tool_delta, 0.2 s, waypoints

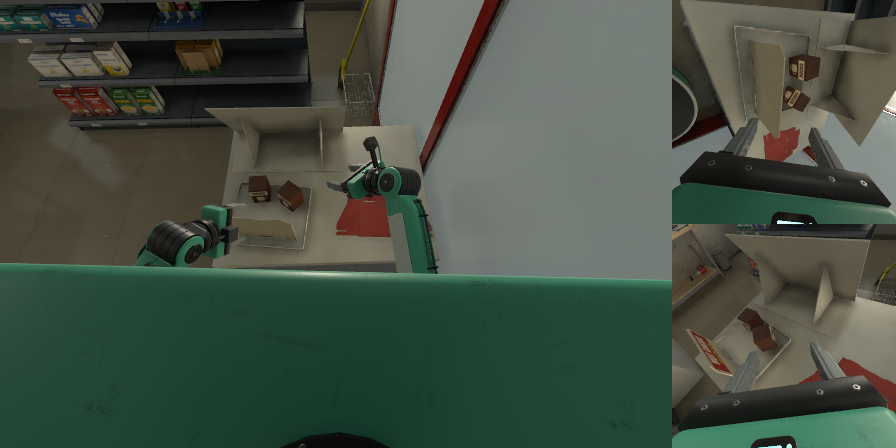R 18 647 456, -58 62 53, 71 8 70, 75. L -243 651 314, 26 77 58, 16 -63 76, 75. Base. Head 1 64. Camera 875, 0 90 43, 100 0 0

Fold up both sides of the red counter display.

R500500505498501500500 L494497502505511515500 B500500500
